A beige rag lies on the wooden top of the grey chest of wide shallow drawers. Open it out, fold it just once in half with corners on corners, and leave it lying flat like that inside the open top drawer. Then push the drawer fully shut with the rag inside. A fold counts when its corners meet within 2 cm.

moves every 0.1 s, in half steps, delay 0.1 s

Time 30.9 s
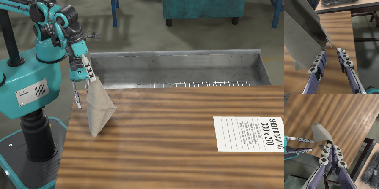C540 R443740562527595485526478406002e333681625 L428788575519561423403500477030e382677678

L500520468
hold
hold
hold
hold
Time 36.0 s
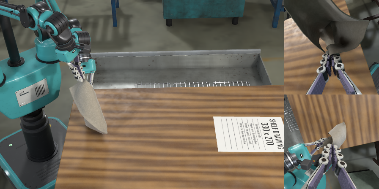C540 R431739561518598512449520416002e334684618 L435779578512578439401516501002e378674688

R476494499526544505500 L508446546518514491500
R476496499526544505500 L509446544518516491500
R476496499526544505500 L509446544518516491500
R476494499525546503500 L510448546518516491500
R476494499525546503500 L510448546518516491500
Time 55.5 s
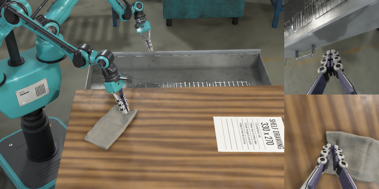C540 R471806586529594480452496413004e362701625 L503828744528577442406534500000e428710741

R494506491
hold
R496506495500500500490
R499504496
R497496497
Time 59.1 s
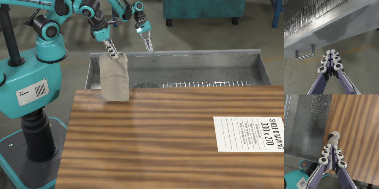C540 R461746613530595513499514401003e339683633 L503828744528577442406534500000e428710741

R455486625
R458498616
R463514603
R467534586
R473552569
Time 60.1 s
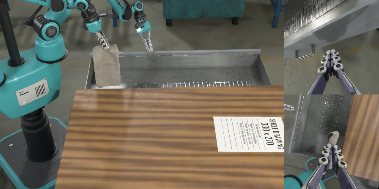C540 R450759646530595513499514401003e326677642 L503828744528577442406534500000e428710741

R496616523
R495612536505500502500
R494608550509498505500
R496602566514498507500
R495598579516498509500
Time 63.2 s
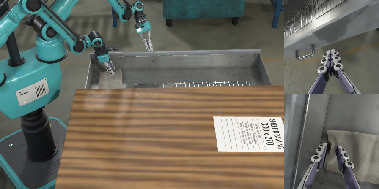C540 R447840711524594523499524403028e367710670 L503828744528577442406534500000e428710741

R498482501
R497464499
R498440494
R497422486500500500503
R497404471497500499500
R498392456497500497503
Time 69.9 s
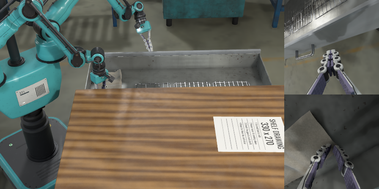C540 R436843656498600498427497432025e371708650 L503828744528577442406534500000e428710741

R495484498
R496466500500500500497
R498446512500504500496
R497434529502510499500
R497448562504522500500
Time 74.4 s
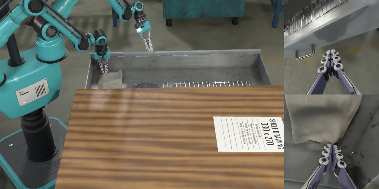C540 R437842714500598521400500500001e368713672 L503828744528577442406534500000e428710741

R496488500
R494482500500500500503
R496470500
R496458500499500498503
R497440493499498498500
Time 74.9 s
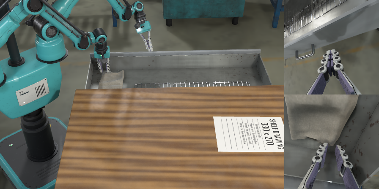C540 R436839714500598521400500500025e368712672 L503828744528577442406534500000e428710741

R496426484499492496500
R498418473497480493500
R497418465494468490500
R498422458490460487500
R498424451490456487504
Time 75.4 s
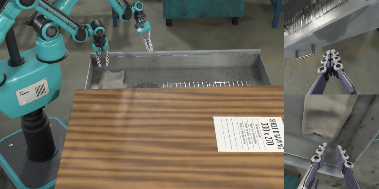C540 R436825710501598519401504489026e361703668 L503828744528577442406534500000e428710741

R498426447490454485500
R499426442490454485500
R498430441488452485500
R498432441488452485500
R498438436488452485500
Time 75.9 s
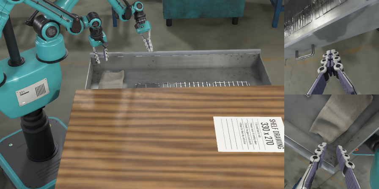C540 R436811699506599513410511458030e353693663 L503828744528577442406534500000e428710741

R499442434490454485503
R498446430490454485500
R499450427490454485500
R498456425488454485500
R499462423487454484500
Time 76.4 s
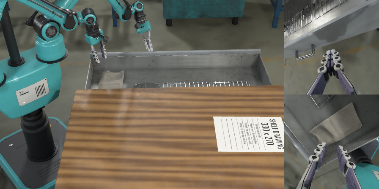C540 R437801686513599509429515431033e344686656 L503828744528577442406534500000e428710741

R500466418487454484500
R498470415490454485504
R500472414490454485500
R499474412490454485504
R499476412488452485500
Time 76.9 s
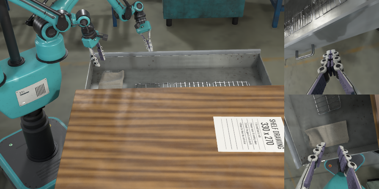C540 R437795670521598507456516412038e337681650 L503828744528577442406534500000e428710741

R498476413488452485500
R499476412487452484500
R498476415488454485500
R498478425490460487503
R499482438491468488500
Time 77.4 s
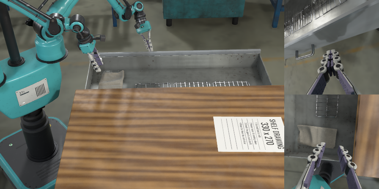C540 R438791652528596508487512401040e331678645 L503828744528577442406534500000e428710741

R499488460
R498492479496490495500
hold
hold
hold
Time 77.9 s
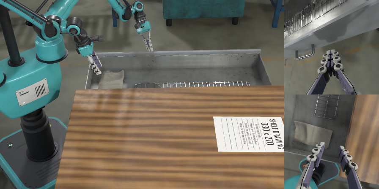C540 R438789646531595508499509400041e328678643 L503828744528577442406534500000e428710741

hold
L499502486
L499506470
L500508452
L499508442
L498502436
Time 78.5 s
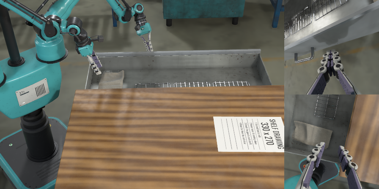C540 R438789646531595508499509400041e328678643 L504830739528577442406534500000e429710740

L497500432
L497496417
L496496403
L498496380
L497496368
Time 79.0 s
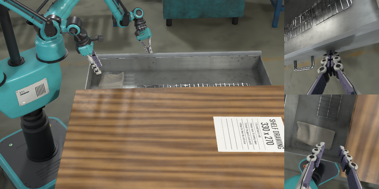C540 R438789647531595508499509400041e328678643 L504830725528577443406535500000e431708734

L498496363
L497496363
L498496365
L498496365
L498496365
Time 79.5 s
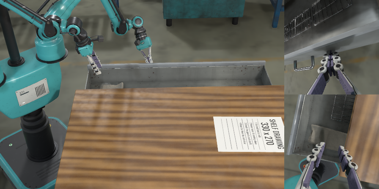C540 R438789646531595508499509400041e328678643 L503831701528577443406534500000e433704721

L498496365
L497494363
L497494363
L497494363
L498494365
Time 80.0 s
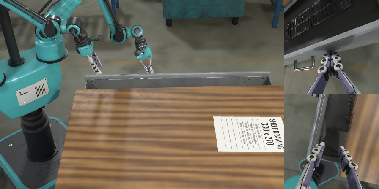C540 R438789646531595508499509400041e328678643 L503831676528578444406534500000e435703708

L498494365
L497494368
L496494377
L498494391
L497494411
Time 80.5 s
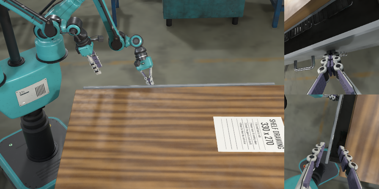C540 R438789646531595508499509400041e328678643 L503831652528578444406534500000e435702694

L498494430
L498494441
L498494447
L499494449
L499494453
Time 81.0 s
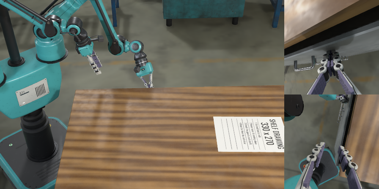C540 R438789646531595508499509400041e328678643 L503831640528577443406534501000e434703687

L499494464
hold
hold
hold
L498496479
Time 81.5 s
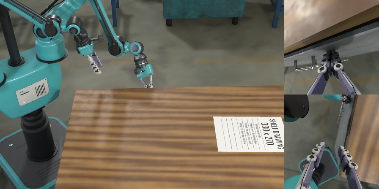C540 R438789647531595508499509400041e328678643 L503830637528578444406534501000e434703685

hold
L500496483
L498496505
L498494533496502500510
L499490563496500500504
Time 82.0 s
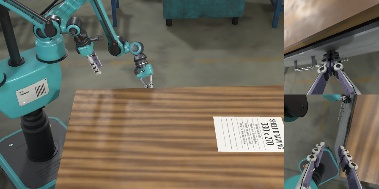C540 R438789646531595508499509400041e328678643 L503830637528578443406534501000e434703685

L499486591498500501530
R498496505 L500478597
R498496505 L500472592500500500529
L498472572500500500500
L497476553
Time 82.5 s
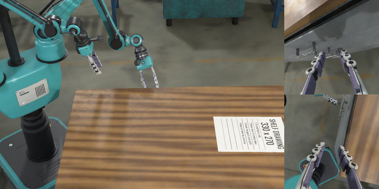C540 R438789646531595508499509400041e328678643 L503828653528577442406534500040e434701693

L498484527
L498490512
hold
hold
hold
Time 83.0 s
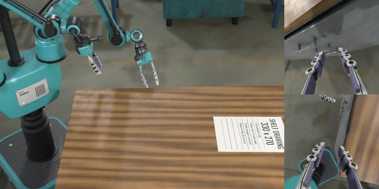C540 R438789646531595508499509400041e328678643 L503825658528577442406534500040e432699697

hold
hold
hold
hold
hold
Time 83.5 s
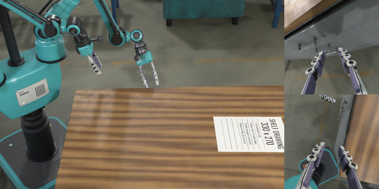C540 R438789646531595508499509400041e328678643 L503825658528577442406534500040e432699697

hold
hold
hold
hold
hold
hold
hold
hold
L497496499
done
